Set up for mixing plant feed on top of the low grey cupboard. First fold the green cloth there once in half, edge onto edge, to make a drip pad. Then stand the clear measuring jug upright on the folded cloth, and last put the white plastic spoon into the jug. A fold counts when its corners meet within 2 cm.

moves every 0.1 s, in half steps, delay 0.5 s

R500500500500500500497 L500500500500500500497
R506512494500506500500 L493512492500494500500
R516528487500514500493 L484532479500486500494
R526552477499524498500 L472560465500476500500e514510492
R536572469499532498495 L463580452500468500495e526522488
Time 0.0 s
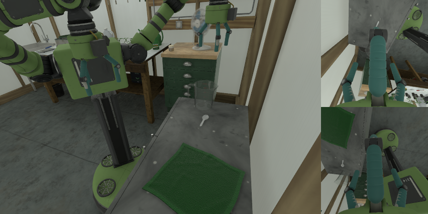C533 R450555362500600500407500463102e382512361 L550547418500600500407500462102e517504478

R542584464501538497500 L456594444500462500500e525520479
R545588462501542497495 L454598441500460500495
R545586462501542497500 L451598440498458501500
R543586463498542496495 L450598438498458501495e516510450
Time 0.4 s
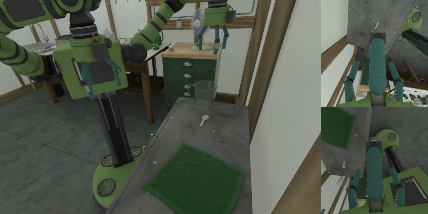C533 R452559360500600500405500469093e384514360 L548552415500600500410500456094e517504477

R544588463498542496500 L450598441498458501500e517512443
R545588462498542496495 L451600440498458501495e520520437
R545588462499542498500 L454600441498458501500e519522430
R545586462499540498496 L453600439498458501495e523530426
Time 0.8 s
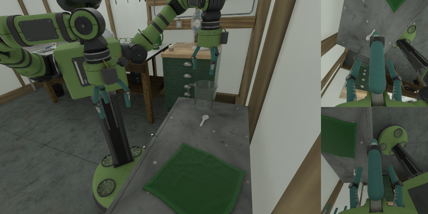C533 R460574354501600500400501493083e390520358 L540569405500600501423501436084e521506472

R545586462499540498500 L451598440500460500500e523538421
R544586460498542496495 L451598440499460498495e522548420
R543588463498542496500 L451598440497460499500e517550418
R543586463498542496497 L453598439497458499500e512552416
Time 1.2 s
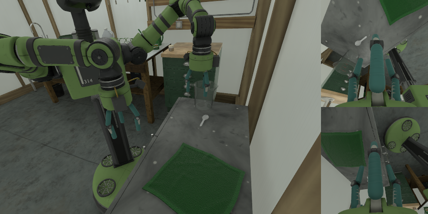C533 R468590347502600499402502519073e397529357 L531587394500600500442500418073e524509460

R541578466499536498500 L456590444498462501497e501544418
R534568470499532498500 L463578452498468501500e501546431
R524546480499522498500 L475552466498478501500e501536456
R512524489 L489526483
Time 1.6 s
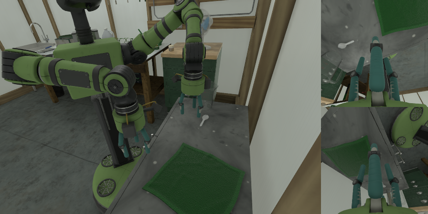C533 R476605340503600498410503543063e407539359 L522604384501600501464501407063e527516446

L497508495
hold
hold
R499502498500500500491 L500504500500500500491
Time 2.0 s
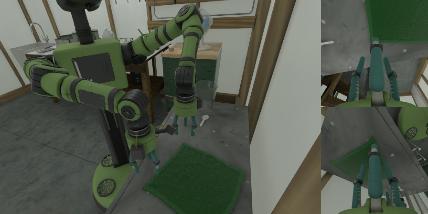C533 R482618335503600498421504561060e416551364 L515618375500600501484501401060e528524433

R498520496 L502520499
R497542495499500498484 L502542499500500500482
R497568495 L502566499
R497580495 L503578496
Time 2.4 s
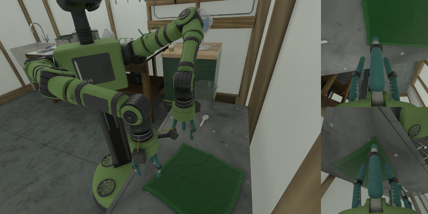C533 R482619335504600497421505562060e417552365 L515619374500600500485500401060e528525432

R497572495 L501570497
R499554498 L501554497
R502536499 L500538500
R501528502 L501528502
